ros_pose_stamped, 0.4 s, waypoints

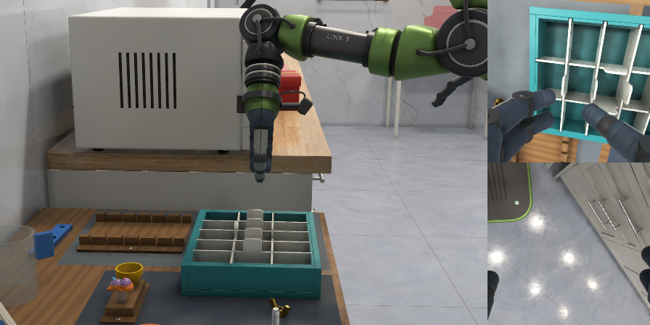R 195 -212 191, 34 3 -94, 94 8 34, 126, tips 0 -75 146, 12 74 147, -12 74 147. L 343 339 156, 9 -9 -99, -60 79 -12, 24, tips 0 21 145, 12 -20 146, -12 -20 146. Base. Camera -370 1245 470, 62 -74 -25, -77 -64 1
right_pose: {position: {x: 0.1953, y: -0.2116, z: 0.1912}, orientation: {x: 0.667, y: 0.725, z: 0.127, w: 0.115}}
right_gripper: {position: 0.1261}
right_thumb: {thumb_x: 0.0000, thumb_y: -0.0749, thumb_z: 0.1456}
right_index: {index_x: 0.0115, index_y: 0.0737, index_z: 0.1467}
right_middle: {middle_x: -0.0115, middle_y: 0.0737, middle_z: 0.1467}
left_pose: {position: {x: 0.3427, y: 0.3385, z: 0.1562}, orientation: {x: -0.319, y: 0.946, z: -0.055, w: 0.027}}
left_gripper: {position: 0.0243}
left_thumb: {thumb_x: 0.0000, thumb_y: 0.0210, thumb_z: 0.1451}
left_index: {index_x: 0.0115, index_y: -0.0203, index_z: 0.1465}
left_middle: {middle_x: -0.0115, middle_y: -0.0204, middle_z: 0.1463}
base: {forward: 0.0000, left: 0.0000, turn_left: 0.000}

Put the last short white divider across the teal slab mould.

right_pose: {position: {x: 0.1947, y: -0.2115, z: 0.1914}, orientation: {x: 0.667, y: 0.725, z: 0.128, w: 0.115}}
right_index: {index_x: 0.0115, index_y: 0.0736, index_z: 0.1467}
right_middle: {middle_x: -0.0115, middle_y: 0.0736, middle_z: 0.1467}
left_pose: {position: {x: 0.3202, y: 0.3494, z: 0.1598}, orientation: {x: -0.318, y: 0.946, z: -0.054, w: 0.026}}
left_gripper: {position: 0.0246}
left_thumb: {thumb_x: 0.0000, thumb_y: 0.0215, thumb_z: 0.1444}
left_index: {index_x: 0.0115, index_y: -0.0205, index_z: 0.1464}
left_middle: {middle_x: -0.0115, middle_y: -0.0205, middle_z: 0.1463}
base: {forward: -0.0001, left: -0.0003, turn_left: 0.000}
